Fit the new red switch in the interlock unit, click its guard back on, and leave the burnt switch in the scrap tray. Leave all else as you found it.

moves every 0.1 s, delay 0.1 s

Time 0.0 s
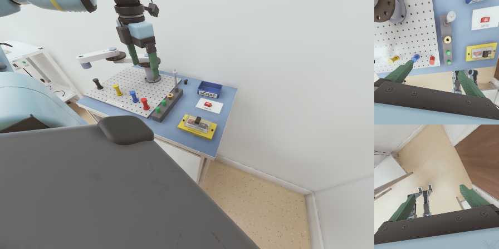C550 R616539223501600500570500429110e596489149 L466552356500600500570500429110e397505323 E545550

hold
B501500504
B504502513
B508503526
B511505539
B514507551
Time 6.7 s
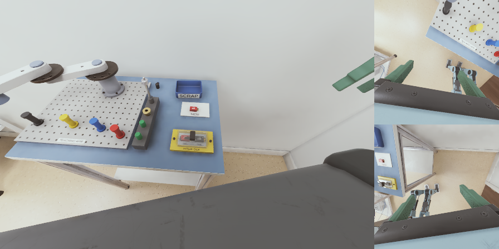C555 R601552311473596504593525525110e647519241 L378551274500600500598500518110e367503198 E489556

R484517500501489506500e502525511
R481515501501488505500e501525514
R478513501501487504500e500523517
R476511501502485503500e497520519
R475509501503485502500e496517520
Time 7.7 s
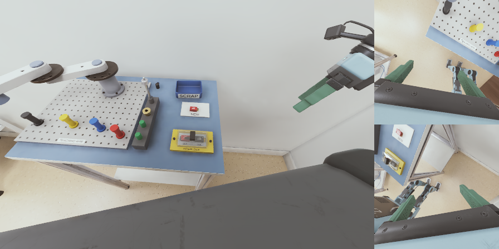C555 R578564312462592493566533567110e644539259 L379551274500600500598500518110e367503198 E489556

R476500500505484497500e489496524
R479499499504485496500e489495522
R480499499504485496500e489493521
R482499499505486495500e489489519
R484498498505487495500e490487517
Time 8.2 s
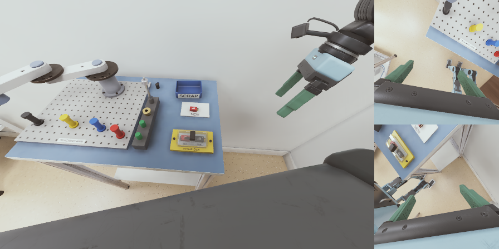C555 R565564312471595490544523587110e638537272 L378550274500600500598500518110e367503198 E489556

R486497498504488494500e489486515 Le500500501
R489497498504489494500e488486514
R491497499504490494500e490486511
R492497499504491494500e491484509
R493497499504492494500e492486508
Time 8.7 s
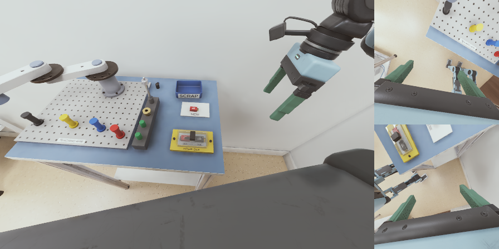C555 R558562311484598493525511596110e633529280 L378550274500600500598500518110e367503198 E489556

R495497499503492495500e493487506
R497498499503493495500e493488505
R497498499503495495500
R498498500502495496500e495490503
R499499500502496497500
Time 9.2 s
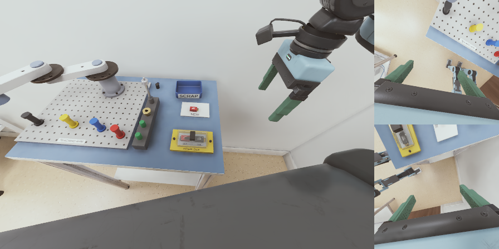C555 R555561311495600498513503599110e628523283 L378551274500600500598500518110e367503198 E489556

R499498500502497497500
R500499500501498497500e498494501
R500499500
hold
hold
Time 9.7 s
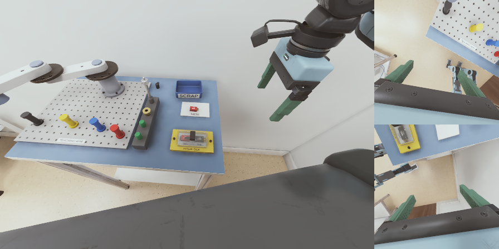C555 R555560310500600500508500600110e627519284 L379550274500600500598500518110e367503198 E489556

hold
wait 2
L500502499501499499500
L500503498501498498500
L500504498501497497500
L500505498502496496500
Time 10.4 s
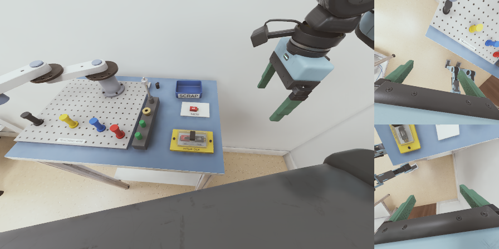C555 R555560310500600500508500600110e627519284 L379551273502600501598498520110e367505197 E489556

L501506498502496495500
L502508499502496494500
L503509499502496493500
L504510500503495492500
L507511502503495491500
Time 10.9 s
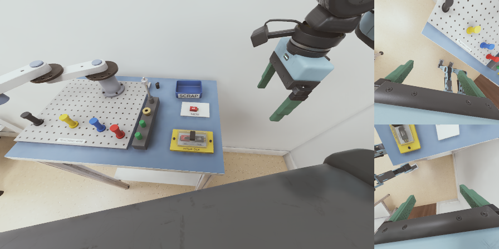C555 R555560310500600500508500600110e627519284 L380555273513599506595486527110e364513194 E489556

L510511504503496491500
L513511505502496490500e495523501
L516511507502497489500e494529505
L520511510502498489500e494532508
L524510513502499489500e496530513
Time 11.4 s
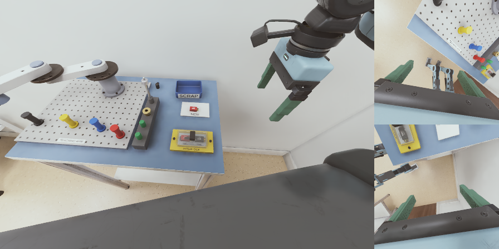C555 R555561311500600500508500600110e627519284 L387561276530594512589467533110e360527195 E489556

L528509514502500489500e497530516
L532506515501502490500e497529522
L535503517501503490500e499525528
L539499518501504491500e500521530
L543498517500505492500e502519534
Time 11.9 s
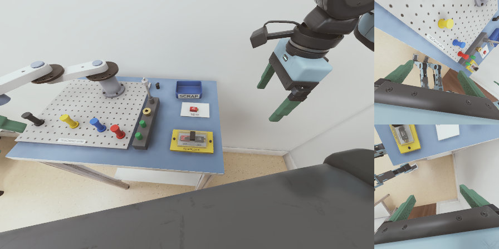C555 R555561310500600500508500600110e627519284 L404565284548587513581450530110e359543205 E489556

L545494516500507493500e504515537
L547492514500508495500e506509540
L548491512500508497500e508504541
L549489509500508499500e511498544
L548488506499509500500e513493544
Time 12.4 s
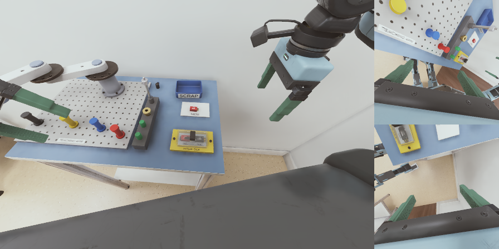C555 R555560310500600500508500600110e627519284 L429561291557582505580443519110e362549226 E489556

L547489502499509502500e515488543
L545489500500509504500e516482540
L543490497500509506500e517478537
L540491494500508507500e520474535
L536493492500507509500e520472531
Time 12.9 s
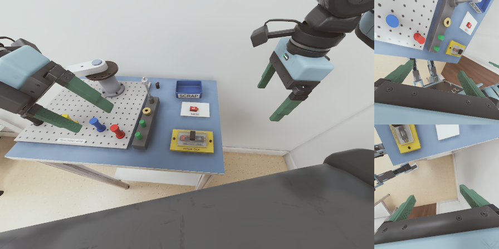C555 R555560310500600500508500600110e627519284 L454555291550586495586450506110e370542249 E489556

L532495491501506510500e522470528
L529496491501506510500e521469524
L525498491502505511500e521470520
L520501491502503511500e523471517
L517501491502502511500e522470513
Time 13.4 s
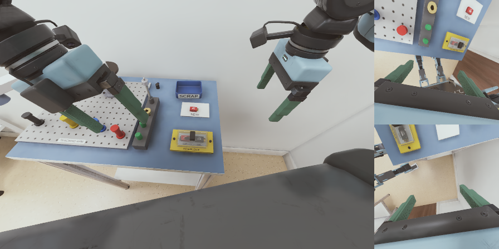C555 R555561311500600500508500600110e627519284 L469553286532595492595468496110e382526263 E489556

L514502492502502511500e521470510
L511502493503502511500e519471507
L508503494503501510500e519475505
L506502495502500509500e516478503
L504502496502500508500e515481502
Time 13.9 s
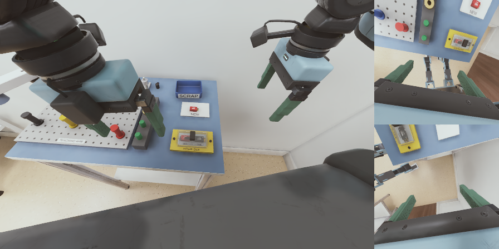C555 R555560310500600500508500600110e627519284 L476554282512599496599488492110e393510268 E489556

L503502497502500507500e513483501
L502502498502500505500
L501501499502499504500
L500502499501499503500e505492499
L500501499500500502500
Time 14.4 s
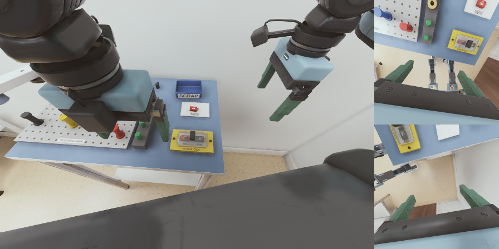C555 R555560310500600500508500600110e627519284 L477555281501600500600499493110e399503269 E489556

hold
hold
R500500500500499500460 L502500501500500500490
R500500500500499500460 L508500504
R500500500500500500460 L517501509500500500469
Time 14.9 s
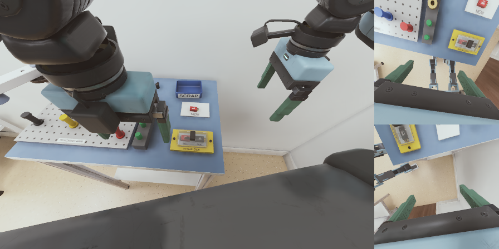C555 R555560310500600500507500600103e627519284 L477555281500600500600500493103e401501269 E489556

R500500500500500500460 L528502515
R500500500500500500460 L536503520500500500471
R500500500500500500468 L540507522
L540513521500500499481e539505517
L533523517e532508514
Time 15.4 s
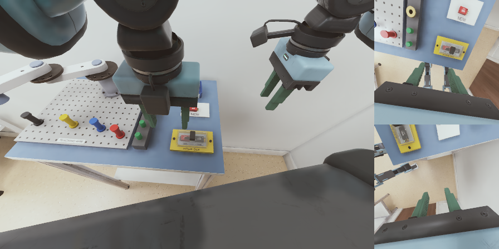C555 R555560310500600500507500600036e626519284 L494558291499600499600501493050e416502277 E489556

R500500500 L524530513501500500496
L516530509
L510526506
L506519504
L504512503
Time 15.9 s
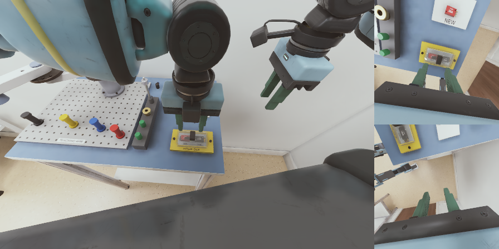C555 R555560310500600500507500600036e626519284 L505572296499600500600501493042e429508283 E489556

L502506501
L501502500500500500497
L500500500500500500497
L500500500
hold
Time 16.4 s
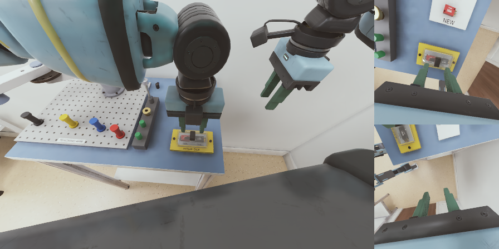C555 R555560310500600500507500600036e626519284 L506574297500600500600500493039e430510284 E489556

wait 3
L500508501500501500496
L501515502500501500491
L502519501500501500500
L501519501
L500516501
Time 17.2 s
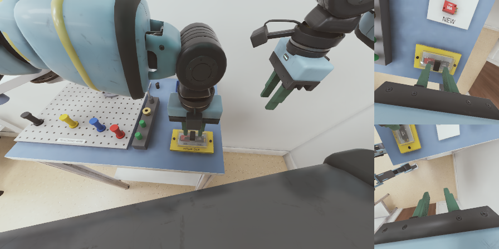C555 R555560310500600500507500600036e626519284 L506581297500600500600500491030e431513285 E489556

L500512500e501503501
L500506500
L500502500500500500497
L500500500500500500497
L500500500500500500473
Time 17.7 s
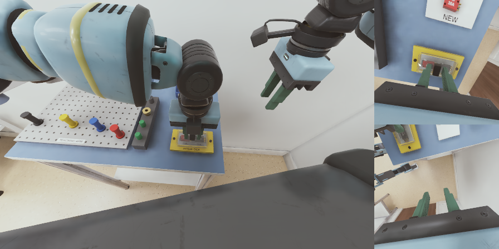C555 R555560310500600500507500600036e626519284 L506585297500600500600500491027e431515286 E489556

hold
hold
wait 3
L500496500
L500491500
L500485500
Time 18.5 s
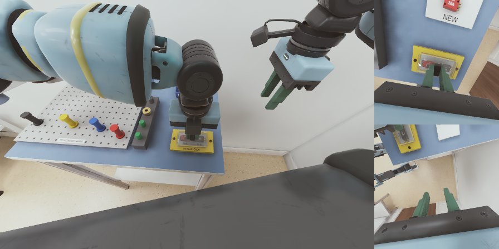C556 R555560310500600500507500600036e626519284 L506585297500600500600500491015e431514286 E489556

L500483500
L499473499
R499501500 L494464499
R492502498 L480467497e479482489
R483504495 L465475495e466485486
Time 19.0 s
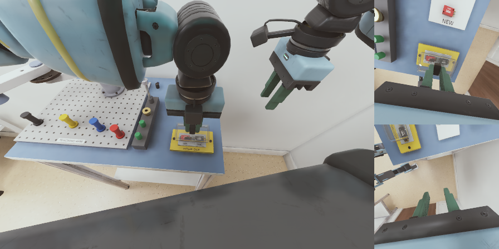C555 R555560310500600500507500600036e626519284 L505572297500600500600500491016e429509284 E489556

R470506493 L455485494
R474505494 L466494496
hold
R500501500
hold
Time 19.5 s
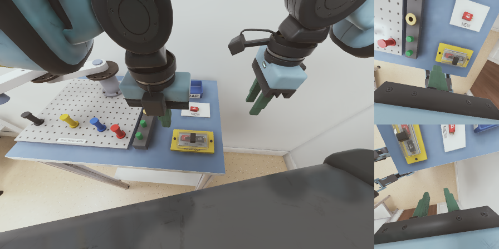C555 R545563308500600500507500600036e620517290 L490565295500600500600500491000e414506278 E489556

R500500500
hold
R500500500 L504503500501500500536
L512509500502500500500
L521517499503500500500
